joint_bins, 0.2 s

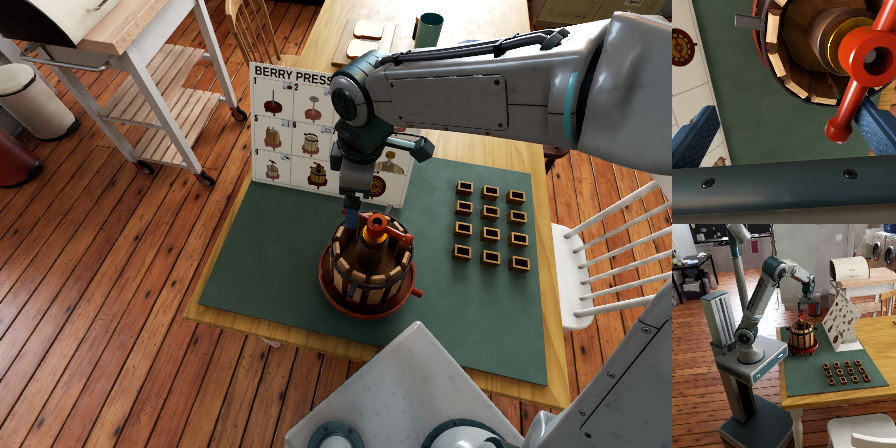R joints -30 26 54 107 -26 59 -36, 198 441 278, 1 0 -100, -75 -66 -1, 110. Torso joints 520. Base. Head 52 61. Camera -36 202 763, 30 38 -87, 79 -61 0

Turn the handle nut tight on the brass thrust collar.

136 139 129 116 122 134 98 255 128 128 128 128 128 128
